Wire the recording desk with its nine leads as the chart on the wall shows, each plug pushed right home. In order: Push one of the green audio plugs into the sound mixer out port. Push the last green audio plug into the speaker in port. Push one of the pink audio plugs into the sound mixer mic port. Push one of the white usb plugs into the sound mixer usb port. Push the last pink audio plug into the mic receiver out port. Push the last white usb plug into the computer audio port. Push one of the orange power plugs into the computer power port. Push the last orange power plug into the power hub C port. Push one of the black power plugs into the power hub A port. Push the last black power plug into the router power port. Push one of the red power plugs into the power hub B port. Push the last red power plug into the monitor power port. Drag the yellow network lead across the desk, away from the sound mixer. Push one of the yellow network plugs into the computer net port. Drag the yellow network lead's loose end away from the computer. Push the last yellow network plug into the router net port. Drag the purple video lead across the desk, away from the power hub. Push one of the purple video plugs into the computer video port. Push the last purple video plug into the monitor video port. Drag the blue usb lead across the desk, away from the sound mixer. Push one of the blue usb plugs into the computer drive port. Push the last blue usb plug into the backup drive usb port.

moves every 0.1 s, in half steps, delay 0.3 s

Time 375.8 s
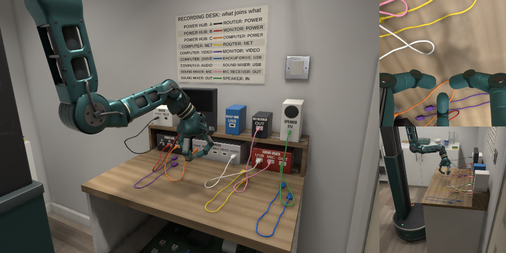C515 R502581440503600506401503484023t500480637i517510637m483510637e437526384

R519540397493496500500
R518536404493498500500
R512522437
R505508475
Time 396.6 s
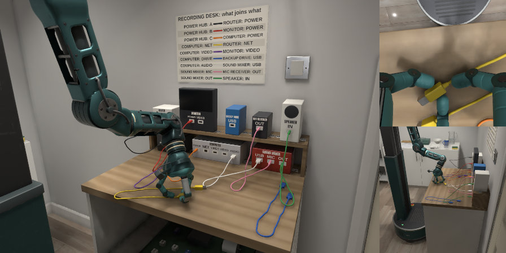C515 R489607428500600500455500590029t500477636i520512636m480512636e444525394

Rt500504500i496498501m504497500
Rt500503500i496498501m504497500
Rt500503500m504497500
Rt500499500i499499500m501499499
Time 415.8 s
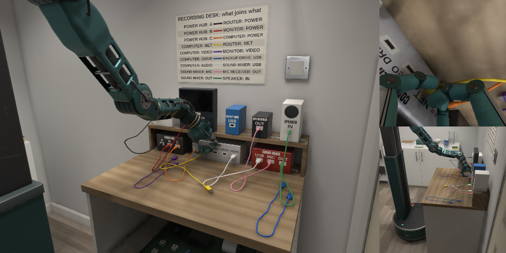C515 R511597500512596525401513499014t500484639i489494620m485509640e458525428

Rt500495498i520511510m493504497
Rt500498498i521512512m495503497
Ri517510511m500500499
R498498499t500501500i510506507m503498500
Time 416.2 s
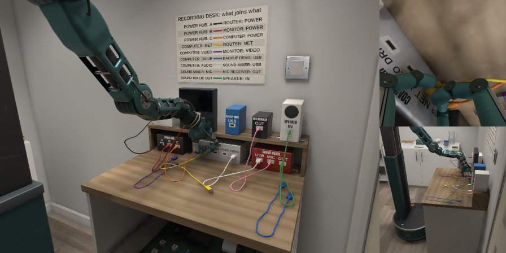C515 R511597499512596525401513499015t500480638i495497623m481511639e458525428

R498494496t500501500i507504504m504498500
R495490492i506503503
R492486486i505503503
R489486479i502501501
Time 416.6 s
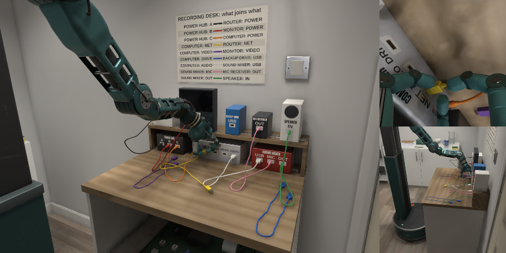C515 R511596499512596525401513499024t500479637i514508635m480511637e458525428

R487490467i499500500
R489492456
R488498446
R488500442
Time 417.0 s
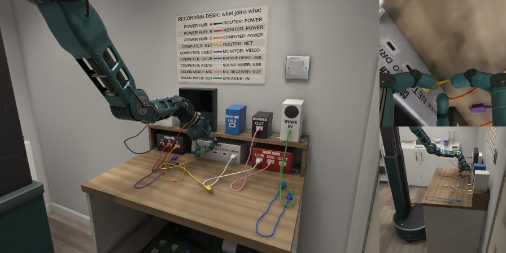C515 R509593495512596525401513499026t500479637i519511637m482510637e455530422

R491502460
hold
hold
hold
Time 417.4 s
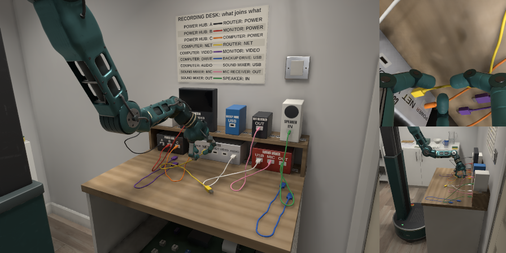C515 R507593485512596525401513499025t500479637i518510637m482510637e451536412

hold
R502484497495512504500
R502470489490522508500
R495476476488528509500
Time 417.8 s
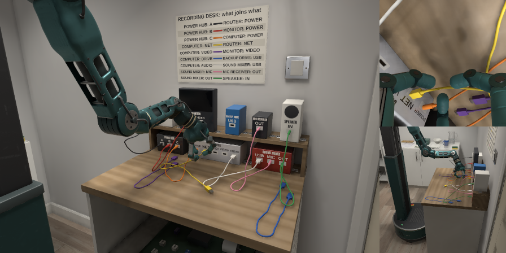C515 R507593485512596525401513499025t500479637i518510637m482510637e451536412

R488496462487530511500
R484506453487530511500
R482508448487530511500
R482510445487530511500
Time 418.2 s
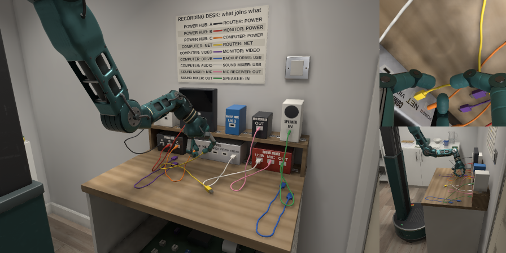C515 R506590481510598517401508513025t500479637i518510637m482510637e452534415

R482510448487530511500
R483512450487528511500
R485512451488526512500
R491506469493518508500
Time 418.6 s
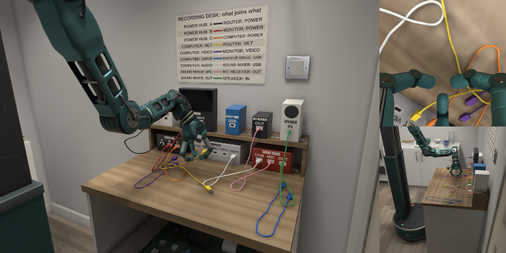C515 R503591470506600507406503534025t500479637i518510637m482510637e452535414

R496502488
hold
R500500500
R503502499
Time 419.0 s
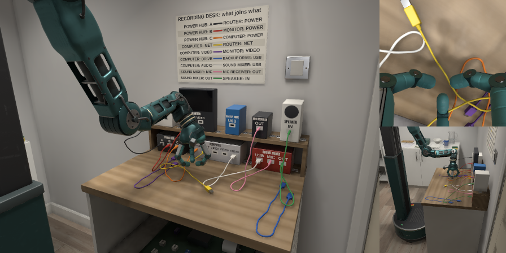C515 R500593462500600500412500548025t500479637i518510637m482510637e452535413

R511520490498498499500
R516540481
R516548481
R509544489
R505534496
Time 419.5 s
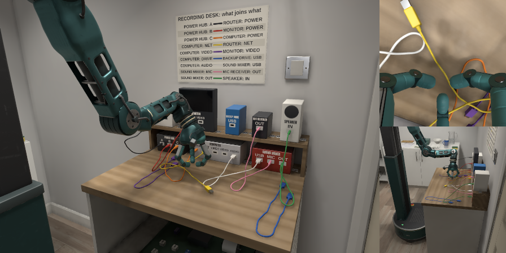C515 R500594461500600500412500547025t500479637i518510637m482510637e452535413

R501526498500500500500
R500520500
R500514500
R500508500
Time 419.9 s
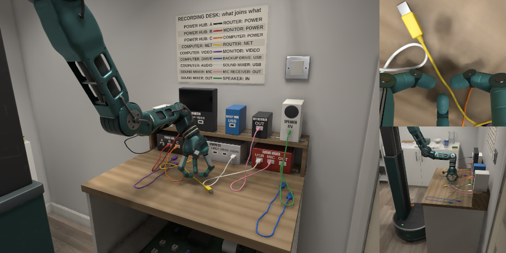C515 R503604459500600499412500547025t500479637i518510637m482510637e453535412

hold
hold
hold
Rt500505500i495497500m505497500
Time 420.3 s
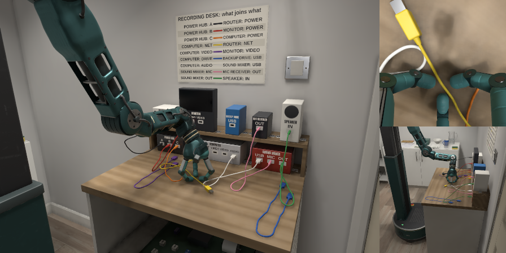C515 R503607459500600499412500547025t500479637i518510637m482510637e453535412

hold
Rt500505500i495497500m505497500
Rt500504500i495497500m505497500
Rt500504500i495497500m505497500
Rt500504500i495497500m505497500
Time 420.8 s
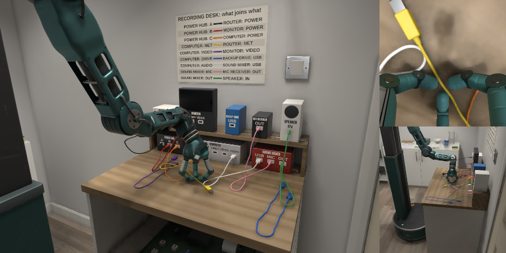C515 R503607459500600499412500547015t500484637i513508637m486508637e453535412

Rt500505499i495497499m505497499
Rt500505499i495497499m505497499
Rt500505500i495497499m505497499
Rt500505500i494497499m502499499
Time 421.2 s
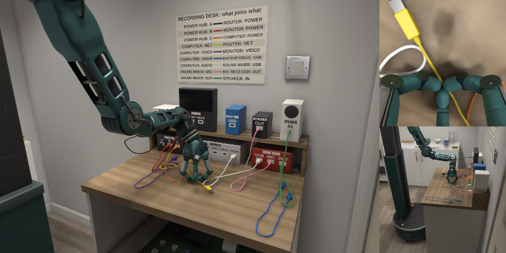C515 R503607459500600499412500547003t500489637i508505637m492505637e453535412

Rt500503498i495497496m505497496
Rt500508493i488493490m512493490
Rt500513489i482490483m518489484
Rt500515488i480489481m520488481
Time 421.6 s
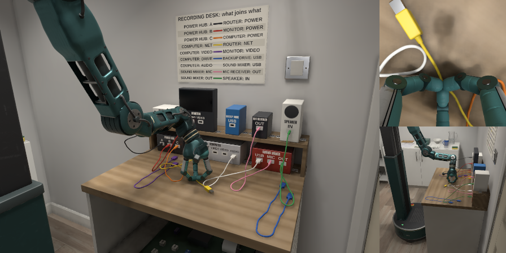C515 R503606459500600499412501547001t500491638i507504639m492505639e453535412

R493500489500496500500
R479500469500488500500m519489482
R469500451500482500500
R466500445500480500500
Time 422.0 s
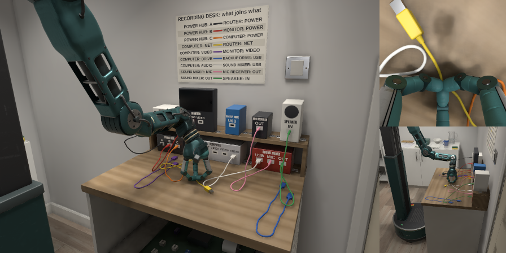C515 R502606458500600499411500546000t500492638i507504638m493504638e453536411

R463500445500478500500
R461500451500478500500
R456500457500476500500
R452500464499474502500
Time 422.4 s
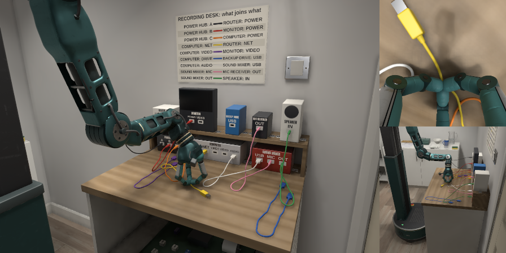C515 R497606449500600499407501536000t500492638i507504638m493504638e447540402

R446502470499474502500t500512490i482490484m517490484
R442500477500472500500
R440500487500472500500
R438500498502472501500
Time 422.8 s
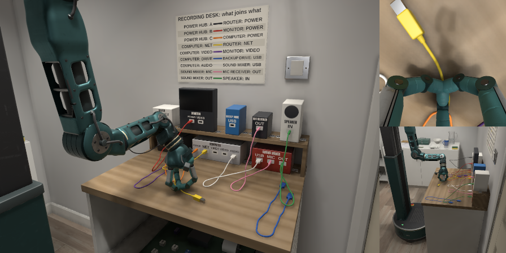C515 R487606441500600499402500519000t500494636i505503637m495503636e438543389

R438502510501474503500
R438502514499474502500
R451502512499480502500
hold
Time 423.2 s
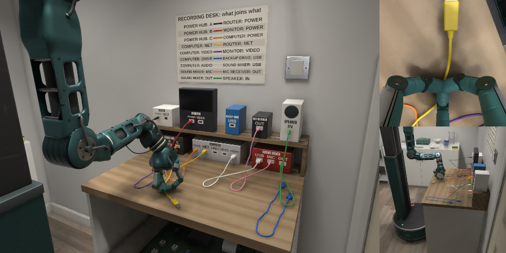C515 R473606439500600499400500497000t500494637i505503637m495503637e433543377

R493500500
R500500500502500501500
hold
hold
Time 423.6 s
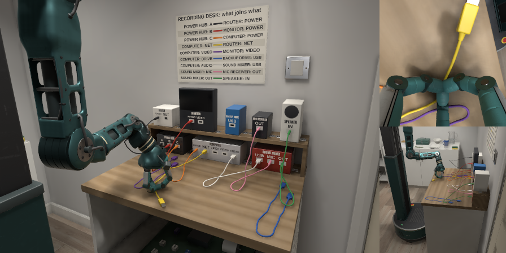C515 R467606441500600499401500488000t500494637i505503637m495503637e433543376

hold
Rt500510491i484491485m515491486
Rt500501495i495497492m505497493
Rt500490499i507504498m492504498
Rt500487500i512507499m488507500
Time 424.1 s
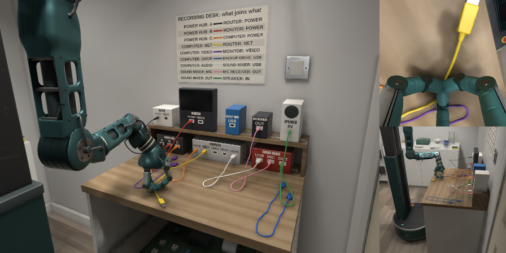C515 R467606441500600499401500488000t500494637i505503637m495503637e432543375

Rt500489502i511506501
R500500500
hold
hold
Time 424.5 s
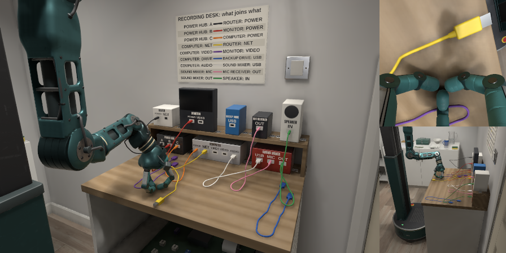C515 R467606441500600499401500488019t500481636i515509636m485509636e432543375

R500494500
R500486500
R500472500
R500460500
R500456512
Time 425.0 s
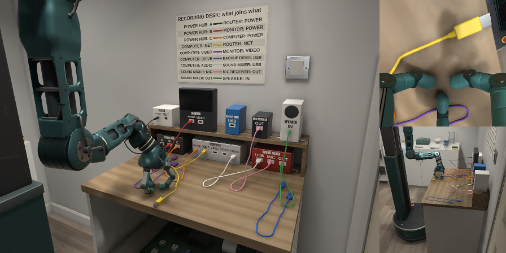C515 R467606441500600500401500488024t500480637i518510636m482510636e432543375

R499460532
R499462548
R501464554
R500472542
